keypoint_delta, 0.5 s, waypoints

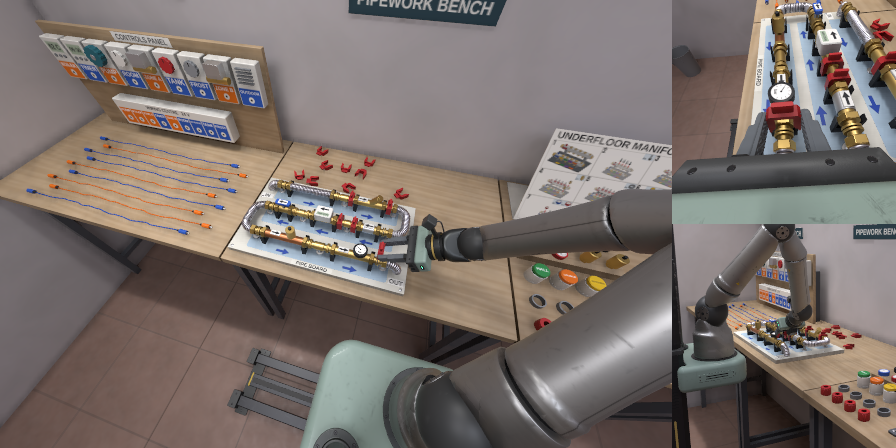R 132 597 348, -81 53 24, 28 -1 96, 39. Base. Camera 708, 0 81 59, 100 0 0

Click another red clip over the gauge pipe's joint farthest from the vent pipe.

R500508497497491512493492492
